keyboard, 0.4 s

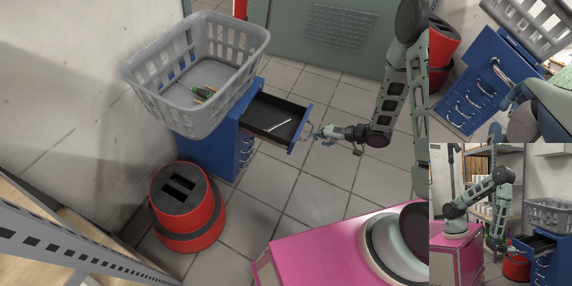R 414 830 560, -27 95 15, -82 -31 48, 11, tips 15 22 91, 15 56 92, 5 37 62, -8 34 56, -18 33 50. Camera 1343, -3 83 56, 100 4 0

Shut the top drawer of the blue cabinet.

> a44 w26 index -1 0 0
